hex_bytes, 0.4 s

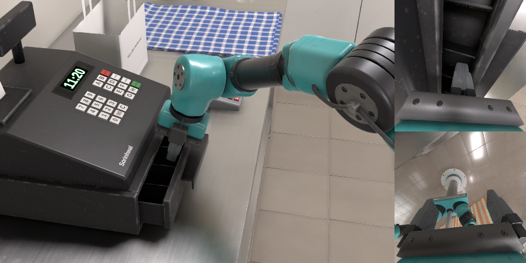R 304 329 1069, 0 100 0, 46 0 89, 94. L -51 689 916, -26 96 6, 94 27 -20, 0. Camera 1665, 0 57 82, 100 0 0

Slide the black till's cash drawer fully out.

8008008008008008000007FCAC373A77A8027FDFFF
